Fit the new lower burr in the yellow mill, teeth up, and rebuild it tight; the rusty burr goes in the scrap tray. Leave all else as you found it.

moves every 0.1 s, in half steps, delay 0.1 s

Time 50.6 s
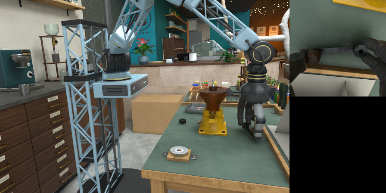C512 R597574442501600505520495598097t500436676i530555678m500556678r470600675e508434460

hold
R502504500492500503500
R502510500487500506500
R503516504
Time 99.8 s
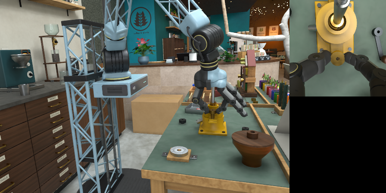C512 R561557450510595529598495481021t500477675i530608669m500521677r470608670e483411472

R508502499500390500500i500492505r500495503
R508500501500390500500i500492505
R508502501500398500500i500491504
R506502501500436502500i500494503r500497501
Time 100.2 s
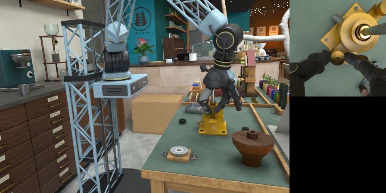C512 R562557450489595529588495547021t500476675i530600674m500520677r470604672e487417467

R504500499500474500500
R502500500500494500500i500498501m500475490r500497501
Rr500495502
Rt500514495i500499500m500481493r500497502
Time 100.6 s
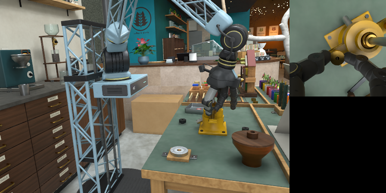C512 R562557449484595527577496563021t500476675i530595676m500520677r470600674e490419465

R502500500500502500500t500505499i500501500m500493498r500501500
R502500500500506500500t500499500m500501500r500503499
R502502500500520500500
R500502498500540500500m500501500r500501499e484494500
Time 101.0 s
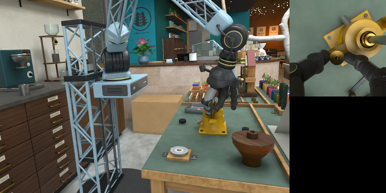C512 R562557450485595527580496560024t500474676i530596676m500521677r470600674e490419466

R498500498500566500500t500500499m500501500
R496500499500588498500t500499499m500503500
R494498501500598498500
R494498501500598498500
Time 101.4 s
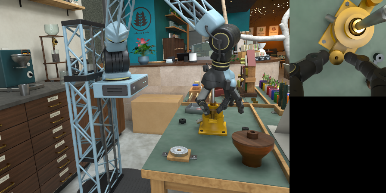C512 R562557449504595531600496502028t500472675i530596676m500524677r470601674e485414470

R494500501500598500500
R494500501500600500500i500512493m500502500r500510494
R494500503500600498500t500499501i500520488r500516490
R494498503500600498500i500520487m500502501r500516489
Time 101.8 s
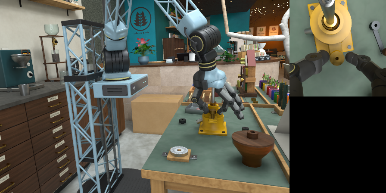C512 R561557449524595521575496434030t500472675i530606671m500526677r470609669e482406480

R497498505500598500500t500499501i500516489r500513490
R499496506500592500500i500510492m500501501r500509493
R499496504498558500500i500506495m500501500r500506495
Rt500497501i500502498
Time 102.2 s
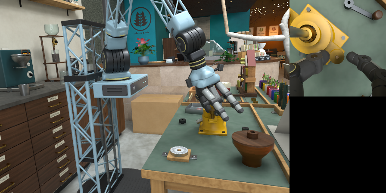C512 R561557450531595503522496403031t500472675i530621661m500527678r470623659e484399492

R502502500i500505496
R502502500500498500500
Rt500500501i500504497m500498500r500501499
R502504502t500504500m500495500
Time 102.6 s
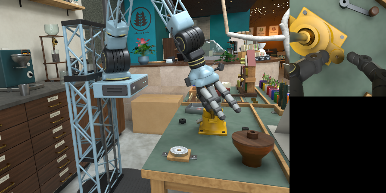C512 R561557450531595502521496402032t500472676i530625657m500527678r470624657e485399493

R502506502500496500500t500504500
Rt500505500m500495500
R502504500500494500500t500499500m500495500
R502502500498490500500t500502500m500496499
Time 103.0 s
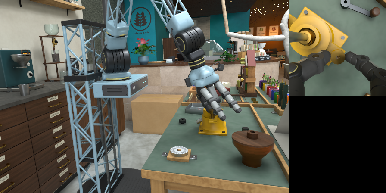C512 R561557450531595504523496403024t500476675i530624658m500523678r470624657e484400492

R502502500498482500500t500509497i500498502m500485494r500496503
R502504498500448500500t500516494i500494505m500476489r500494505
R503504495500412500500t500518493i500491508m500473488r500492506e478532432
R503502495500396500500t500518493i500491507m500472488r500492506
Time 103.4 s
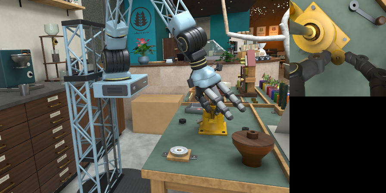C512 R561557450528595514556495417021t500477675i530619662m500521677r470619661e482403485

R505500495500392500500i500492506r500492506
R506502497500392502500i500494504r500492505
R506502497502392502500i500498502r500492505
R508500499502392500500r500492505
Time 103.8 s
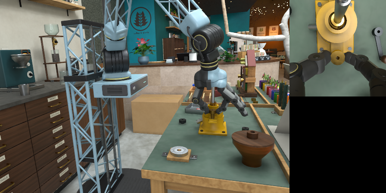C512 R561557449510595529598496481020t500477675i530607671m500521677r470609668e483411472

R508500501500392500500e522540457
R508500503500392500500i500499500r500494504
R506500503500400500500i500497502r500493504
R504496501500436500500i500495503r500493504
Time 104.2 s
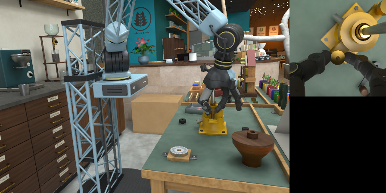C512 R562557449487595529584495555020t500477675i530607671m500521677r470602673e488419465

R502490502i500495503r500493504
R500490502i500498501
Ri500498501
hold
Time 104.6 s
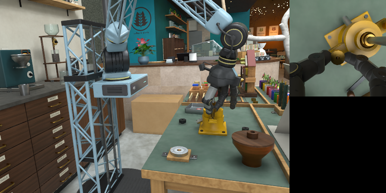C512 R562556449484595527577495563020t500477675i530603673m500521677r470595676e488419465

hold
R495476497500508500500i500498501
R490456487500518500500
R474464473500534500500
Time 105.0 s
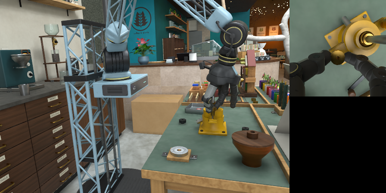C512 R562553449485595527580495560020t500477675i530601674m500521677r470595677e488418466

R462492461500550500500
R460524457500566500500
R462548461500576500500
R469566468500578500500
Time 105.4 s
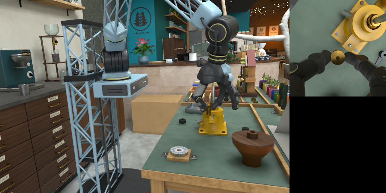C512 R554555440499595531599496517020t500477675i530601674m500521677r470595677e480415467

R472572474500576500500
R479568483500560500500
R486558488500542500500e491518479
R495534493498522498500
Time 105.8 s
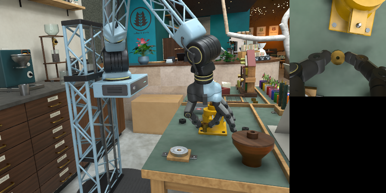C512 R550569436512595529596496472020t500477675i530601674m500521677r470595677e478418462

R496512499
hold
hold
R500506498
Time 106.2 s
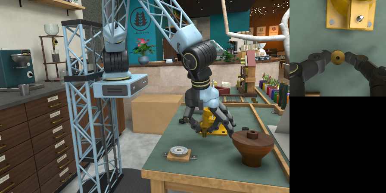C512 R550571435514595528595495469020t500477675i530601674m500521677r470595677e478419462

R500514500
R500520500
R500520500
R500512502
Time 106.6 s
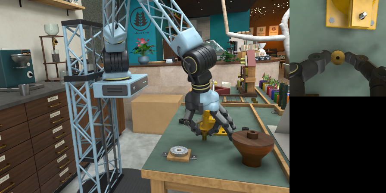C512 R549574435514595528595495469020t500477675i530601674m500521677r470595677e478421460

R500504502
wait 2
Rt500509497i500499500m500486495
R500500500t500499500i500501500m500499500
Ri500501500m500501500
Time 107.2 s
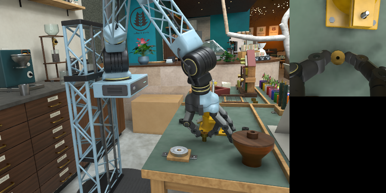C512 R549575435514595528595495469021t500477675i530600674m500521678r470595677e479421460

Rt500499500
Ri500499500
R500496500t500499500m500500499
R502470502500502502500t500495500i500501499m500505500r500502499
R505438505498506502500t500493500i500513492m500507500r500516491
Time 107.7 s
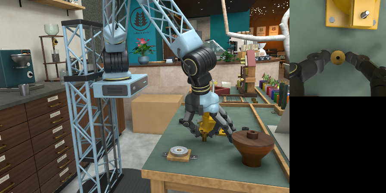C512 R549575435514595528595495469025t500475675i530600674m500523678r470595677e478421460

R512410514492514503500i500515490r500519489e487440566
R519398524487522506500i500518487m500503500r500519488e494426590
R525396533483528508500i500513490r500515489
R532400540483532508500i500509493r500511491
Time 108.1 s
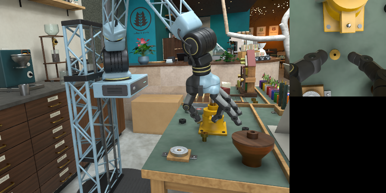C512 R552555439514597519590496457038t500468675i530617663m500530678r470614665e478405480

R533408546483536510500t500500501i500505496r500508494
R533416552484536512500
R534422558482536515500i500501499
R535436564484536516500
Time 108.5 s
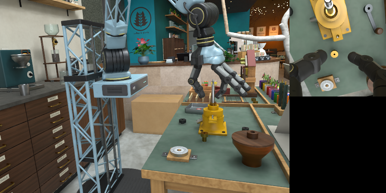C512 R558538447510599505579495438038t500468676i530624657m500530678r470624657e481396499

R534450570486534516500
R536464572486534518500
R535488578488534518500
R536514584489534520500
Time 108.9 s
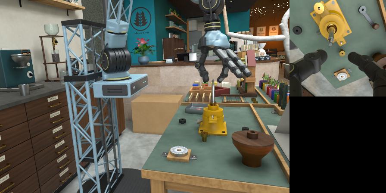C512 R565526461498600493560495420038t500468676i530624657m500530678r470624657e486391515

R531552578491536521500e569524490
R526586569491538521500e591538473
R517608546493534519500e602548464
R512614527494528517500e602554464
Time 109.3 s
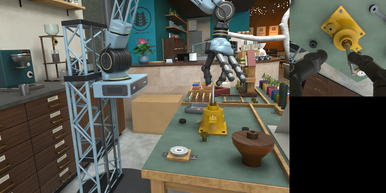C512 R572539479478597488535496406038t500468676i530624657m500530678r470624657e505398513

R506596513497518510500e576548469
R501568504499508504500e546532480
R498532500
R498510500
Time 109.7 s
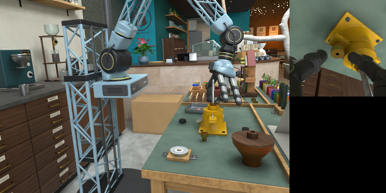C512 R572557481470595488524496403038t500468676i530624657m500530678r470624657e518406508

hold
R500500500m500500501
Rt500502500
Rt500505500m500497501
Rt500508500m500494500
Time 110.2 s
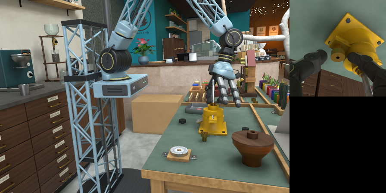C512 R572557481471595488525496403037t500469676i530624657m500529678r470624657e517406508

R500502500t500511500m500491500
R500502500500498500500t500506500m500495500
Rt500500499m500499500
R500500498500496500500t500508497i500498502m500488496r500499501
